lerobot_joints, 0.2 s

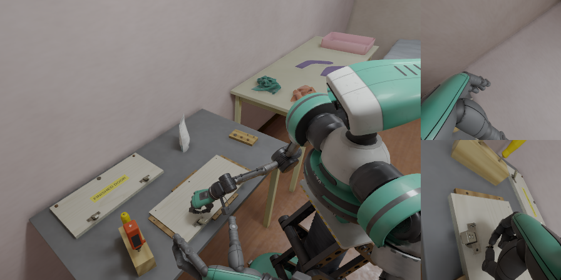R joints 0 19 -18 113 -10 -74 29, 453 -216 40, 3 -17 -98, 99 -12 5, 1, tips 17 34 106, 19 55 108, 6 44 73, -10 40 65, -21 39 58. L joints 25 26 13 121 79 -61 69, 489 174 507, 14 -99 8, -99 -14 1, 96, tips 15 12 123, 21 -106 124, 4 -106 125, -13 -107 122, -28 -104 102. Torso joints 333. Base. Camera 530 468 970, -15 -77 -61, -98 21 -3
{"right_j1.pos": 0.4, "right_j2.pos": 19.3, "right_j3.pos": -17.8, "right_j4.pos": 113.2, "right_j5.pos": -9.5, "right_j6.pos": -73.6, "right_j7.pos": 28.8, "right_grip.pos": 1, "right_thumb_x.pos": 17.1, "right_thumb_y.pos": 33.8, "right_thumb_z.pos": 106.3, "right_index_x.pos": 18.6, "right_index_y.pos": 55.4, "right_index_z.pos": 108.2, "right_middle_x.pos": 6.2, "right_middle_y.pos": 43.8, "right_middle_z.pos": 72.5, "right_ring_x.pos": -9.8, "right_ring_y.pos": 40.1, "right_ring_z.pos": 64.7, "right_little_x.pos": -21.5, "right_little_y.pos": 38.9, "right_little_z.pos": 58.3, "left_j1.pos": 24.7, "left_j2.pos": 25.6, "left_j3.pos": 12.6, "left_j4.pos": 120.9, "left_j5.pos": 79.0, "left_j6.pos": -60.8, "left_j7.pos": 68.7, "left_grip.pos": 100, "left_thumb_x.pos": 15.0, "left_thumb_y.pos": 12.0, "left_thumb_z.pos": 123.1, "left_index_x.pos": 21.1, "left_index_y.pos": -105.6, "left_index_z.pos": 124.2, "left_middle_x.pos": 4.0, "left_middle_y.pos": -106.2, "left_middle_z.pos": 125.3, "left_ring_x.pos": -12.6, "left_ring_y.pos": -106.9, "left_ring_z.pos": 121.5, "left_little_x.pos": -28.1, "left_little_y.pos": -104.4, "left_little_z.pos": 102.2, "t1.pos": 332.9, "forward.pos": 0.0, "left.pos": 0.0, "turn_left.pos": 0.0}

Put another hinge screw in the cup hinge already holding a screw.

{"right_j1.pos": -0.1, "right_j2.pos": 19.3, "right_j3.pos": -17.6, "right_j4.pos": 112.9, "right_j5.pos": -8.9, "right_j6.pos": -72.2, "right_j7.pos": 28.9, "right_grip.pos": 0, "right_thumb_x.pos": 17.2, "right_thumb_y.pos": 34.0, "right_thumb_z.pos": 106.1, "right_index_x.pos": 18.6, "right_index_y.pos": 55.1, "right_index_z.pos": 107.9, "right_middle_x.pos": 5.7, "right_middle_y.pos": 43.8, "right_middle_z.pos": 73.1, "right_ring_x.pos": -9.8, "right_ring_y.pos": 40.2, "right_ring_z.pos": 64.6, "right_little_x.pos": -20.9, "right_little_y.pos": 38.9, "right_little_z.pos": 58.7, "left_j1.pos": 24.6, "left_j2.pos": 25.6, "left_j3.pos": 12.6, "left_j4.pos": 120.9, "left_j5.pos": 79.1, "left_j6.pos": -60.9, "left_j7.pos": 68.6, "left_grip.pos": 100, "left_thumb_x.pos": 15.0, "left_thumb_y.pos": 11.9, "left_thumb_z.pos": 123.1, "left_index_x.pos": 21.1, "left_index_y.pos": -105.6, "left_index_z.pos": 124.2, "left_middle_x.pos": 4.0, "left_middle_y.pos": -106.2, "left_middle_z.pos": 125.3, "left_ring_x.pos": -12.6, "left_ring_y.pos": -106.9, "left_ring_z.pos": 121.5, "left_little_x.pos": -28.1, "left_little_y.pos": -104.4, "left_little_z.pos": 102.2, "t1.pos": 332.9, "forward.pos": 0.1, "left.pos": 0.1, "turn_left.pos": 0.0}
